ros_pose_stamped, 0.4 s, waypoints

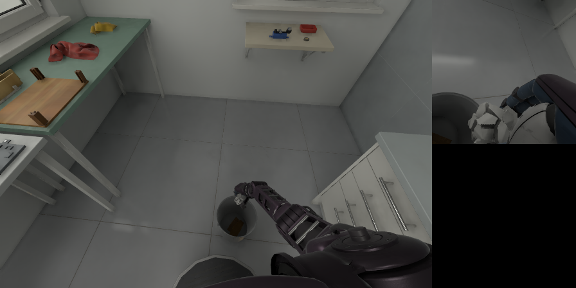R 414 -230 515, -19 -7 -98, 92 34 -20, 31, tips 12 18 105, 18 61 106, 3 61 105, -10 56 103, -24 58 92. Base. Head -16 52. Camera 123 -23 1376, 59 -17 -79, -27 -96 0
pose: {position: {x: 0.4141, y: -0.2298, z: 0.5147}, orientation: {x: -0.566, y: -0.818, z: 0.085, w: 0.058}}
gripper: {position: 0.0306}
thumb: {thumb_x: 0.0125, thumb_y: 0.0178, thumb_z: 0.1048}
index: {index_x: 0.0178, index_y: 0.0611, index_z: 0.1058}
middle: {middle_x: 0.0032, middle_y: 0.0608, middle_z: 0.1054}
ring: {ring_x: -0.0103, ring_y: 0.0562, ring_z: 0.1025}
little: {little_x: -0.0235, little_y: 0.0581, little_z: 0.0925}
base: {forward: 0.0000, left: 0.0000, turn_left: 0.000}
head: {pan: -0.276, tilt: 0.909}

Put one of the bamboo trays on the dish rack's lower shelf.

pose: {position: {x: 0.4138, y: -0.2297, z: 0.5177}, orientation: {x: -0.566, y: -0.818, z: 0.085, w: 0.058}}
gripper: {position: 0.0597}
thumb: {thumb_x: 0.0125, thumb_y: 0.0028, thumb_z: 0.1048}
index: {index_x: 0.0178, index_y: 0.0751, index_z: 0.1058}
middle: {middle_x: 0.0032, middle_y: 0.0758, middle_z: 0.1057}
ring: {ring_x: -0.0104, ring_y: 0.0762, ring_z: 0.1023}
little: {little_x: -0.0235, little_y: 0.0751, little_z: 0.0914}
base: {forward: 0.0000, left: 0.0001, turn_left: 0.000}
